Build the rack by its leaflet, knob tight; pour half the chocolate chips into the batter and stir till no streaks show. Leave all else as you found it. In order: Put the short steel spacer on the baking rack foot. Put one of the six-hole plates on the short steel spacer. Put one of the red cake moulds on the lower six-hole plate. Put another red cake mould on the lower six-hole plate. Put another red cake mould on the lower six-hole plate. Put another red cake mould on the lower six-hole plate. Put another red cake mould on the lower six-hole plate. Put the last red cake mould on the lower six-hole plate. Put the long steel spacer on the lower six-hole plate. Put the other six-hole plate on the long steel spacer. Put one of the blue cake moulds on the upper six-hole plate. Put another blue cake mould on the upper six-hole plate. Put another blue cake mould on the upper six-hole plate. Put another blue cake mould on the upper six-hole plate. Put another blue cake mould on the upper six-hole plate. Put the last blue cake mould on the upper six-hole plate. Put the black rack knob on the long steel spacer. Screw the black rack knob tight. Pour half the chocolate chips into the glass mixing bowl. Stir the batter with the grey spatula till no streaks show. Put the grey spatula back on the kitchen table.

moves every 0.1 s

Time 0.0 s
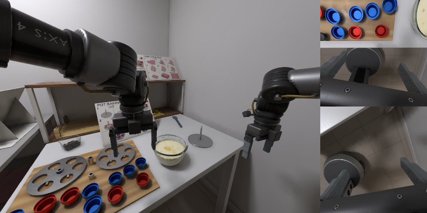C516 R599575344500600500595500530110e623497286 L482559327500600500595500530110e450482262 E483516

R500500500500500500460
R500502500502498501460 L494502498500498500500
R499505501504495502460 L484504495500496500500
R498510501507491504460 L470508491500492500500
R498513502509487505460 L457511487500488500500
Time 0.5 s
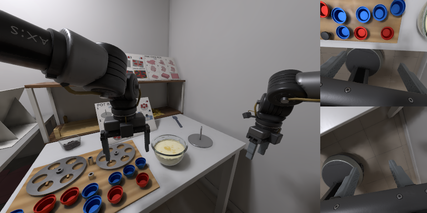C516 R599578344496600506593501538057e627500284 L475561325500600500593500537110e446481261 E483516

R498516502511484506468 L449514485500486500500
R498517503511483506500 L447515484500485500500e452498494
R497517502511484506500 L447515484500485500500e445505499
R497516502512484506500 L447515485500485500500e439511501
R497516502511483507500 L445515485500485500500e440514500
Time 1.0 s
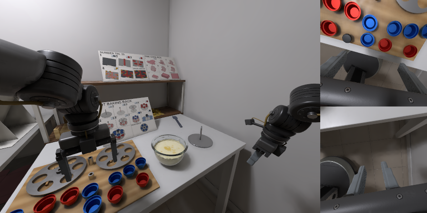C516 R598586345482596522579501562033e642515277 L449568317501600500581499559110e421481258 E483516

R497516501510483509500 L446515484500485501500e443516497
R497516501509484510500 L447515484500485501500e448516493
R496516500508484510500 L447515484499485501500e450519491
R496516501508484510500 L446515484499485500500e453519488
R496516500508484510500 L446516484500485500500e453522487
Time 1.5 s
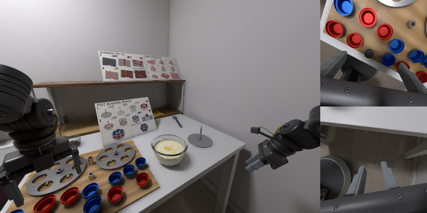C516 R596594346459587527558502581033e653537272 L423576309501600500564500577110e395490254 E483516

R496513500507486509500 L447515485500485501500e456522485
R498510499506489507500 L448514485500485501500e462520483
R499506500504493504500 L455513487500487501500e472514483
L465510490500490500500
L479506494
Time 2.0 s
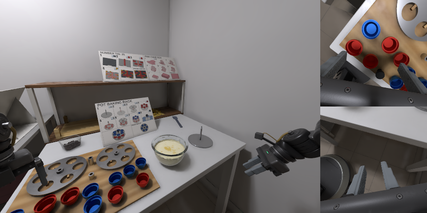C516 R595597346448581527546500589033e655541268 L402582303501600500546499589110e378498247 E483516

L490502497
L498500499500499501500
hold
hold
hold
R500498499 L499498500
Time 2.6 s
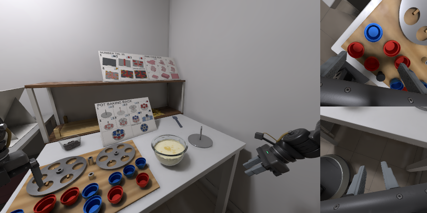C516 R595597346449581527546500589033e654541268 L401582303500600500545500589110e377499245 E483516

R500495499e500494499 L500495500e501494500
R500490500e500489499 L500490500e501490501
R500486500e500485500 L500486500e500485501
R500483500e500482500 L500483500e500483501
R500479500e500479500 L500480500e500479500
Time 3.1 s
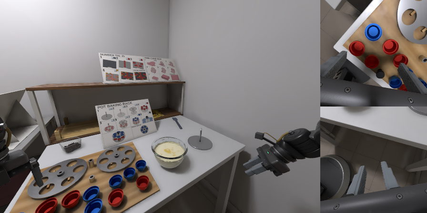C516 R596597346449581527546500589033e654541267 L401582303500600500545500589110e377499245 E483516

R500476500e500477500 L500476500e501477500
R500472500e500476500 L500472500e501475499
R500472500e500476500 L500471500e501474499
R500473500e500475500 L500473500e501475500
R499475500e500476500 L500475499e501476500
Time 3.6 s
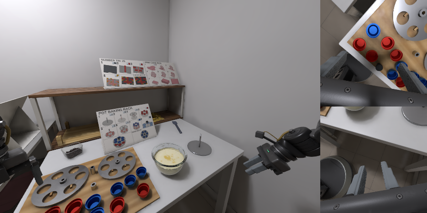C516 R596596346449581527546500589033e654540268 L401581303500600500545500589110e377498245 E483516

R500477500e500477500 L500478500e500478500
R500478500e500478500 L500478500e500478500
R500479500e500479500 L500480500e500479501
R500477500e500478500 L500478500e500478500
R500478500e500478500 L500478500e500477500
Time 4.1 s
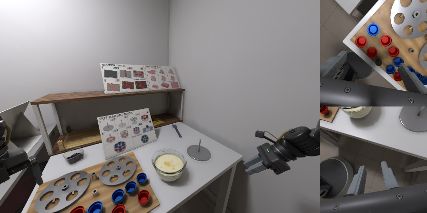C516 R596596346449581527546500589033e654540267 L401581303500600500545500589110e377498245 E483516

R500478500e500478500 L500478499e500477500
R499477500e500477500 L500477499e500477500
R500477500e500477500 L500477500e500478500
R500477499e500477499 L500477500e500478501
R500478500e500478499 L500478500e500478501
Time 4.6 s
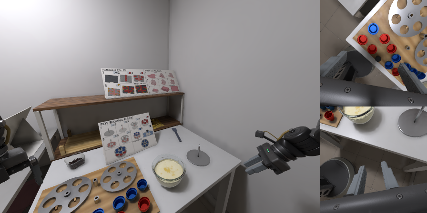C516 R596596346449581527546500589033e654540267 L401580303500600500545500589110e377498245 E483516

R500478500e500478500 L500478500e500478501
R500478500e500478500 L499478500e500478500
R500478500e500478500 L499478500e500478500
R500478500e500478500 L500478500e500478500
R500478500e500478500 L500478500e500478501
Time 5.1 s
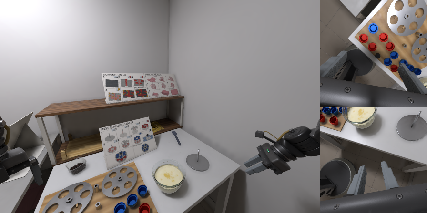C516 R596596346449581527546500589033e654540267 L401580303500600500545500589110e377498245 E483516

R500477500e500478500 L500477500e500477500
R500477500e500477500 L500477500e500477500
R499478500e500477500 L500478499e500477500
R500477499e500477499 L500478499e500477500
R500476499e500477499 L500477500e500477500
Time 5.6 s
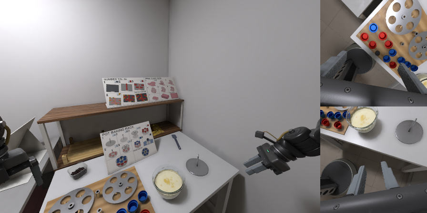C516 R595596346449581527546500589033e654540268 L401581303500600500545500589110e377498245 E483516

R500476500e500477499 L500476500e500477500
R500477500e500477500 L500477500e500477501
R500478500e500477500 L500478500e500477501
R500477500e500477500 L500477500e500477501
R499477500e500477500 L500477500e500477500
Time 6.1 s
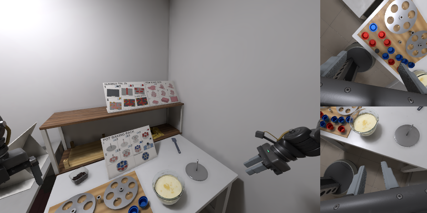C516 R596596346449581527546500589033e654540267 L401581303500600500545500589110e377498245 E483516

R500477500e500477500 L500477500e500477500
R500477500e500477500 L500477500e500477500
R500476500e500477500 L500476500e500477500
R500477500e500478500 L500477499e500477500
R500479500e500477500 L500480499e499478501
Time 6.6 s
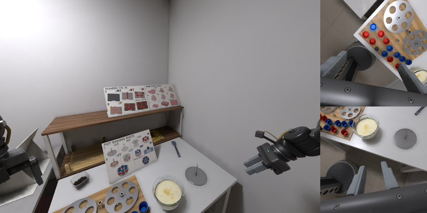C516 R596596346449581527546500589033e654540268 L401581303500600500545500589110e377498245 E483516

R500483500e500477500 L499483500e498479502
R500487499e500482500 L499487500e499484502
R499491500e500489499 L499490500e500489501
R500495500 L500495500e500495500
hold
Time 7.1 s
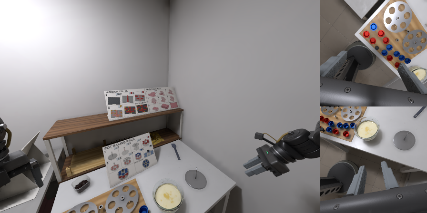C516 R595598346449581527546500589033e654540268 L401583303500600500545500589110e377499245 E483516

hold
hold
B501500501
B505500510
B513500525
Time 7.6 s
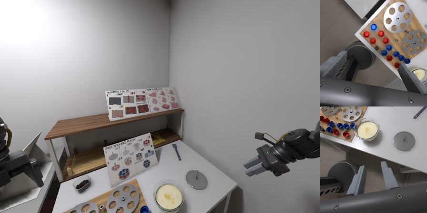C516 R595598346448581527546500589033e654540266 L401582303500600500545500589110e377499247 E483516

R498500502 L498500501 B522501543
R495500504 B529501557
L496502503 B534502567
L497502501 B537502571
R498499500 B538503572
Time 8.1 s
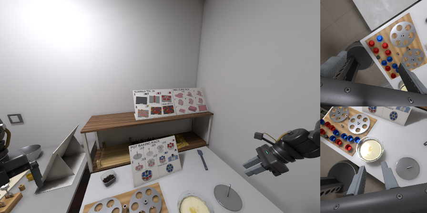C516 R595598346449581527546500589033e656541262 L401583302500600500545500589110e378499246 E483516

B535502567
R500499499 B530502558
B523501543
R502499497 B516501529
R503499497 L502498498 B507500512
